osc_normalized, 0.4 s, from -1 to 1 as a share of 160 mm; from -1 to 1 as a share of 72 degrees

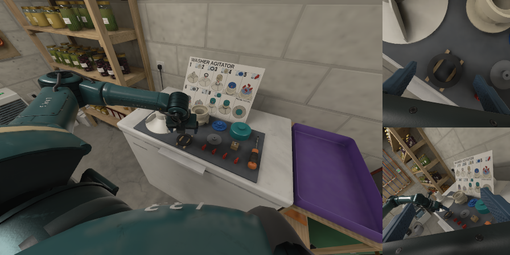R 402 -224 1223, 50 86 -7, 80 -49 -36, 110. L 449 264 936, 35 16 -92, 41 -91 -1, 96. Camera 102 39 1354, 63 34 -70, 47 -88 0

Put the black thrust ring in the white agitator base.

[0.000, 0.000, 0.000, 0.000, 0.000, 0.000, -1.00, 0.001, 0.003, -0.014, 0.000, 0.000, 0.000, -0.75]
